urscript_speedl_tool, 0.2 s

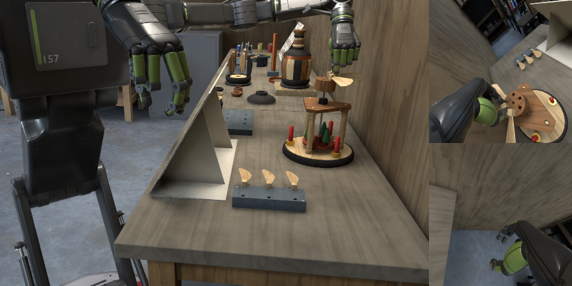R -77 144 534, 1 100 0, 75 0 -67, 45, tips 15 17 124, 24 77 126, 6 77 125, -10 40 66, -22 40 59. L 353 206 1100, 3 100 2, 12 -3 99, 1, tips 15 -34 124, 16 -57 125, 7 -44 66, -10 -42 59, -22 -41 53. Base. Camera 464, 0 36 93, 100 -1 0

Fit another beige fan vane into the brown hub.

speedl(in_tool([0.000, 0.000, 0.000, 0.00, 0.00, 0.00]), a=5) # right
rq_move(136) # right
set_thumb([0.000, 0.000, 0.000]) # right
set_index([0.000, 0.000, 0.000]) # right
set_middle([0.000, 0.000, 0.000]) # right
set_ring([0.000, 0.000, 0.000]) # right
set_little([0.000, 0.000, 0.000]) # right
speedl(in_tool([0.000, 0.004, 0.005, 0.00, 0.00, 0.00]), a=5) # left
rq_move(255) # left
set_thumb([-0.004, 0.028, 0.009]) # left
set_index([-0.003, -0.025, 0.007]) # left
set_middle([0.000, 0.000, 0.000]) # left
set_ring([0.000, 0.000, 0.000]) # left
set_little([0.000, 0.000, 0.000]) # left
set_base([0.000, 0.000, 0.00])
